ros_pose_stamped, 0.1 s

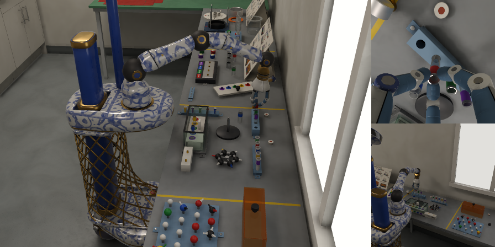R 644 157 110, -10 5 -99, 26 -96 -7, 10, tips 0 -12 146, 13 7 146, -11 6 146. Base. Camera 520 -1665 1173, -11 83 -55, 99 12 -1
pose: {position: {x: 0.6438, y: 0.1575, z: 0.1099}, orientation: {x: -0.990, y: -0.133, z: 0.045, w: 0.031}}
gripper: {position: 0.0104}
thumb: {thumb_x: 0.0000, thumb_y: -0.0123, thumb_z: 0.1461}
index: {index_x: 0.0127, index_y: 0.0071, index_z: 0.1460}
middle: {middle_x: -0.0110, middle_y: 0.0065, middle_z: 0.1461}
base: {forward: 0.0000, left: 0.0000, turn_left: 0.000}

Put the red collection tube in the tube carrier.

pose: {position: {x: 0.6405, y: 0.1560, z: 0.1572}, orientation: {x: -0.989, y: -0.137, z: 0.045, w: 0.031}}
gripper: {position: 0.0000}
thumb: {thumb_x: 0.0000, thumb_y: -0.0058, thumb_z: 0.1433}
index: {index_x: 0.0035, index_y: 0.0021, index_z: 0.1410}
middle: {middle_x: -0.0017, middle_y: 0.0017, middle_z: 0.1415}
base: {forward: 0.0001, left: 0.0001, turn_left: 0.000}
